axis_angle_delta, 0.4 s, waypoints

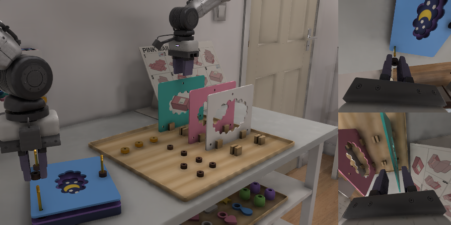R 108 -271 201, 0 0 -100, 98 -21 0, 34. L 8 369 122, 0 0 -100, -53 -85 0, 16. Base. Camera -508 675 400, 55 -78 -29, -81 -58 0

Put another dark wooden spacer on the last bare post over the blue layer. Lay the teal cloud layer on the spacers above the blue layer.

right position: 0.0 0.0 0.0
left position: 0.0 -0.1 -1.0; rotation: 0.14 0.99 0.05 0.1; gripper: 0.0
base: 0.0 0.0 0.0
